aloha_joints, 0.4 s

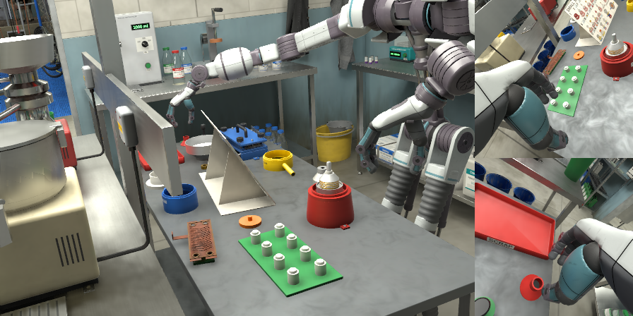R joints 44 68 -32 53 82 -44 -13, 649 -867 115, 0 0 -100, 97 -26 0, 50, tips 21 23 153, 34 93 155, 9 93 155. L joints 93 89 -86 100 116 -57 -49, 568 540 305, 1 0 -100, -65 76 -1, 69, tips 21 -13 153, 34 -102 155, 9 -103 155. Torso joints 543. Base. Camera 1265 1349 716, -35 -88 -34, -91 40 -9
[1.627, 1.552, -1.508, 1.738, 2.024, -0.989, -0.849, 0.58, 0.021, -0.013, 0.153, 0.034, -0.102, 0.155, 0.009, -0.103, 0.155, 0.766, 1.191, -0.560, 0.924, 1.439, -0.763, -0.233, 0.42, 0.021, 0.023, 0.153, 0.034, 0.093, 0.155, 0.009, 0.093, 0.155, 0.543, 0.000, 0.000, 0.000]

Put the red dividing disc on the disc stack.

[1.627, 1.552, -1.507, 1.738, 2.025, -0.989, -0.850, 0.59, 0.021, -0.013, 0.153, 0.034, -0.103, 0.155, 0.009, -0.103, 0.155, 0.737, 1.120, -0.546, 0.840, 1.452, -0.701, -0.308, 0.42, 0.021, 0.023, 0.153, 0.034, 0.093, 0.155, 0.009, 0.093, 0.155, 0.543, 0.000, 0.000, 0.000]
